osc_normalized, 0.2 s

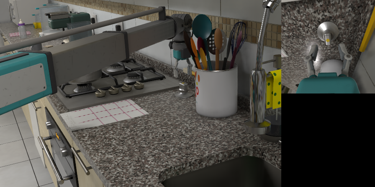R 617 -859 86, 0 0 -100, -4 -100 0, 46. Camera -632 -172 486, 88 -36 -31, -40 -91 -8

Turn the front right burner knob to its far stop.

[0.001, 0.002, 0.001, 0.000, 0.000, 0.000, -0.31]
